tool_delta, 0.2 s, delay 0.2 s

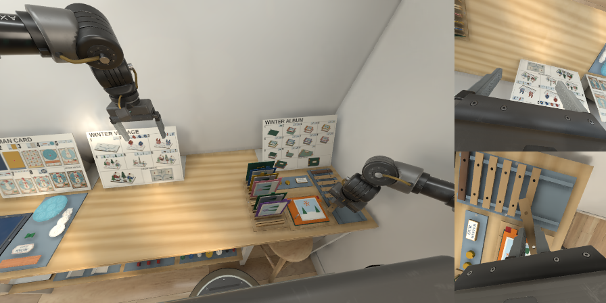R 489 642 305, 22 96 19, 58 3 -81, 19. L -282 335 400, 0 100 0, -99 0 -13, 110. Base. Camera 714, 0 72 70, 100 0 0

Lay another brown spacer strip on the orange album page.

R448462477520497451481 L500500500500500500500 B500500500
